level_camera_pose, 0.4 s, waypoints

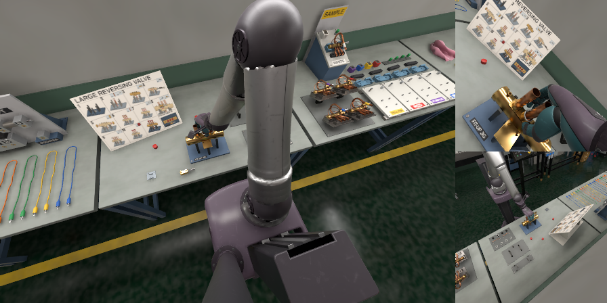R -114 670 452, -2 100 3, -59 -4 81, 31, tips 15 24 124, 21 70 126, 4 70 125, -13 70 121, -28 72 109. Base. Camera 822, 0 89 46, 100 0 0
R471668363498600503441496581031t500500500i500500500m500500500r500500500l500500500 B500500500

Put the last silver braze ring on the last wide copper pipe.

R472651363497600503441496581034t500498500i500501500m500501500r500501500l501501500
